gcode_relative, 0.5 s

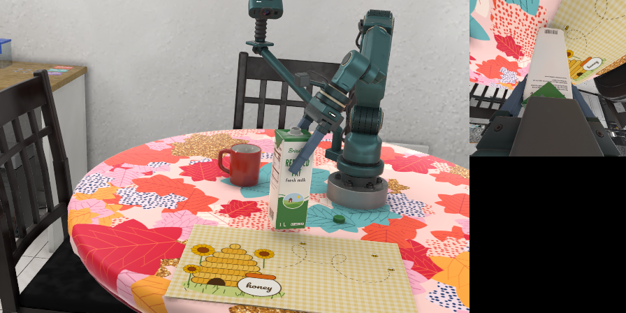R 300 55 170, 45 -23 -86, 45 89 0, 65. Camera 1133 880 586, -60 -72 -33, -78 62 5

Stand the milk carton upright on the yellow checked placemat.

G91 G1 X-5.2 Y56.7 Z-20.1 A-0.1 B0.2 C20.0 S59.8
